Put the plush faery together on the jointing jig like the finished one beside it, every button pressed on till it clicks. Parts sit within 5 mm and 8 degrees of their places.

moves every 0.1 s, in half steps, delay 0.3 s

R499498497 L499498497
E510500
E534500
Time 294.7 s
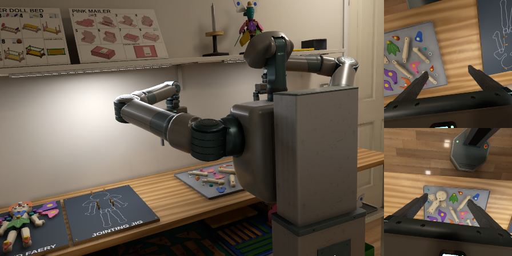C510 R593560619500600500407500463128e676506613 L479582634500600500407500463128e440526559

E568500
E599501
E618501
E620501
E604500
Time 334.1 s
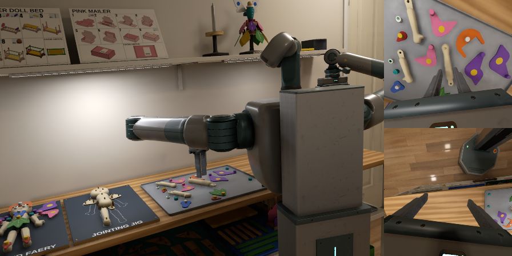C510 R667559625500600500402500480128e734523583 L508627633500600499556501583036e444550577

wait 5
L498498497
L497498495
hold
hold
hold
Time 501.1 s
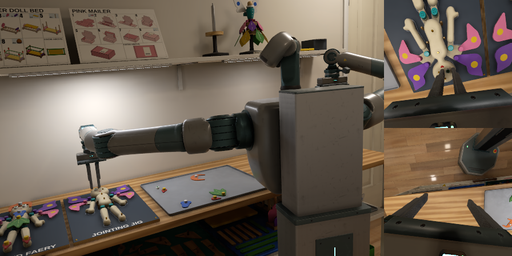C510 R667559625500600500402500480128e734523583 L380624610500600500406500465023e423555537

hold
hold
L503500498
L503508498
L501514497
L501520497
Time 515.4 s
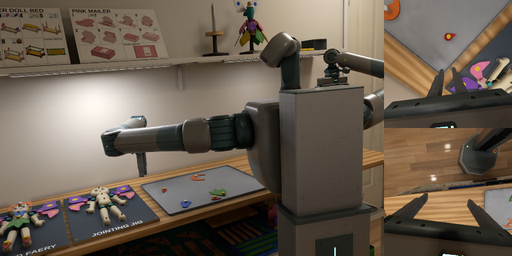C510 R667559625500600500402500480128e734523583 L437621635499600500476500403026e428557550

L641498559
L641498559502498499500
L640498557e571502592
L638500556
L626512552
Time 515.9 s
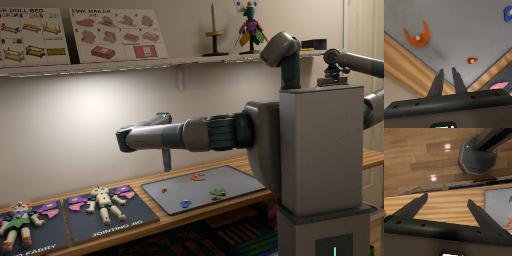C510 R667559625500600500402500480128e734523583 L467621648500600500476500403026e438558568

L608528545
L569544529
L535548513
L510536501
hold
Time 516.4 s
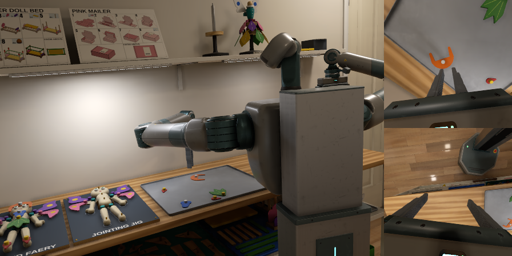C510 R667559625500600500402500480128e734523583 L495623660500600500476500403026e454560586

hold
L499500498
hold
hold
hold
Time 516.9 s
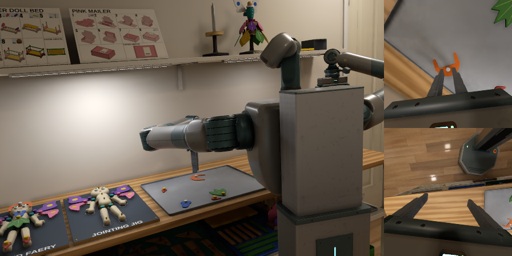C510 R667559625500600500402500480128e734523583 L500629662500600500476500403026e457564588

hold
hold
L496498498
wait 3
L498514497
L498528497
L498540497
L499538498
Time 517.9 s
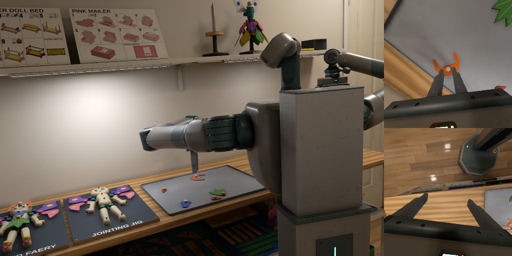C510 R667559625500600500402500480128e734523583 L499629662500600500476500403026e457564588

L499528498
hold
L499504498500500500500
L499498498500500500497
hold
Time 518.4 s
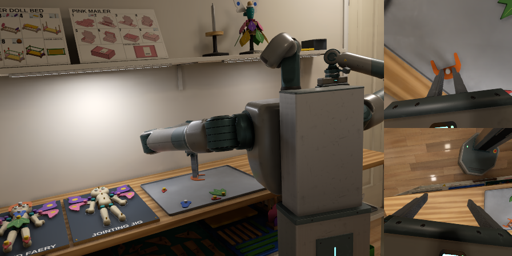C510 R667559625500600500402500480128e734523583 L499636662500600500476500403026e457568587

L499498498500500500497
hold
L499498498500500500497
hold
L501498497500500500497
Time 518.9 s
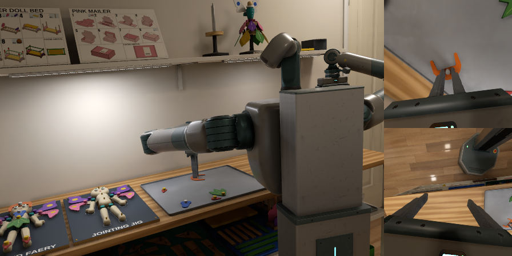C510 R667559625500600500402500480128e734523583 L499637662500600500476500403020e457568587

hold
hold
hold
L499478498
L496454498
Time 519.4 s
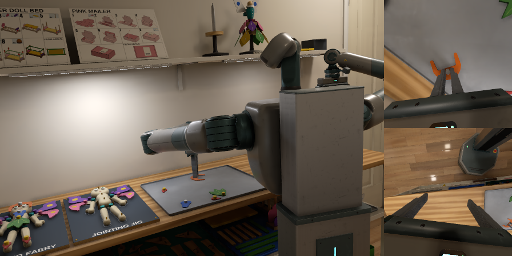C510 R667559625500600500402500480128e734523583 L499637662500600500476500403015e458568588

L490420495e490454499
L475402487500502500500
L437414476500512500500
L397442462500524500500
L366472451499534498500
L355488446499538498500
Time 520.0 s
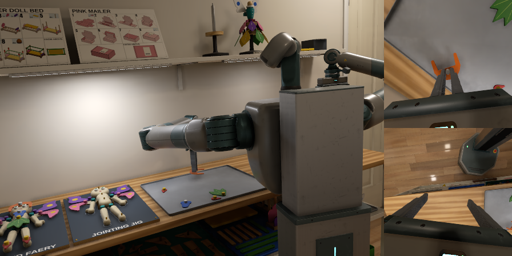C510 R667559625500600500402500480128e734523583 L498626662500600500476500403015e456562587

L353496445500538500500e435490421
L353498445500538500500e441486424
L352498444500538500497
L352498444498538501496
L353500445501536502509
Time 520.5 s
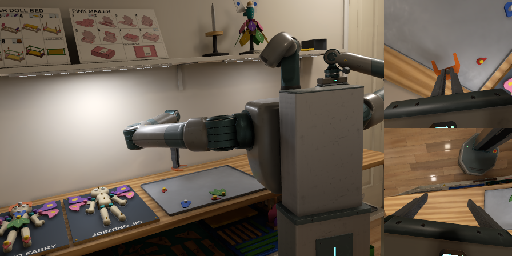C510 R667559625500600500402500480128e734523583 L472619653500600500455500411014e442558573

L353500445501536502500
L353498445501538502500
L353498445498538501500e478492452
L353498445498538501500e483488463
L354498447499538503500e487488465
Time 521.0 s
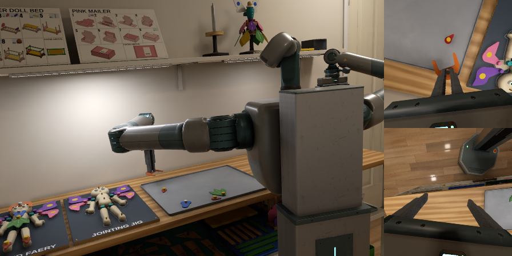C510 R667559625500600500402500480128e734523583 L437619640501600500430501428014e430556554

L353498445501538502500e490490480
L355498446501538502500
L359498448501536502500
L371498452501534502500
L397496462499528503500
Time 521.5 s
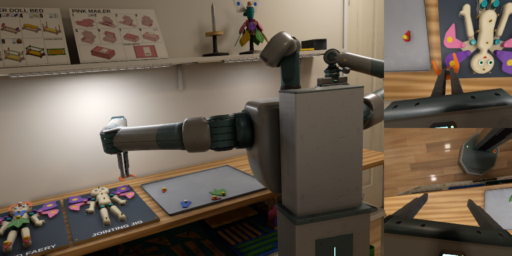C510 R667559625500600500402500480128e734523583 L408619631501600500414500448014e427554547

L424496471499520503500
L456496483500512504500
hold
hold
hold
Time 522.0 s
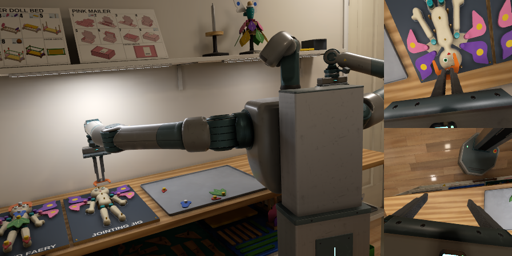C510 R667559625500600500402500480128e734523583 L382619621501600500405501469014e427553549

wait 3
L504496500
hold
L504496500
hold
hold
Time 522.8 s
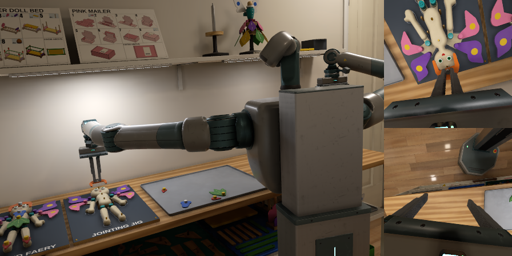C510 R667559625500600500402500480128e734523583 L380619621500600500404500471013e428553550

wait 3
L503502493
L505508490
L504514488500502500500
L503516491
L503516493
L502516496
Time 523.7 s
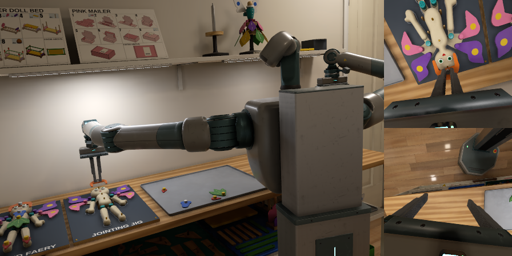C510 R667559625500600500402500480128e734523583 L380620620500600500404500471013e427553548

L503514498
L502512499
L502510499
L502508499
L503508498
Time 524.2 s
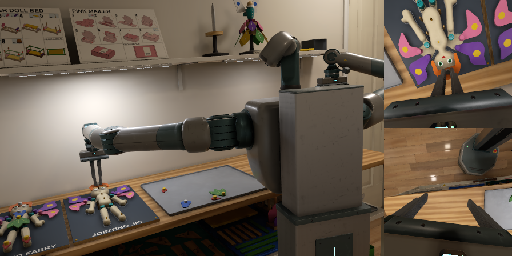C510 R667559625500600500402500480128e734523583 L381624619500600500404500472014e427555547

L502508499500500500509
L501504497
hold
hold
hold
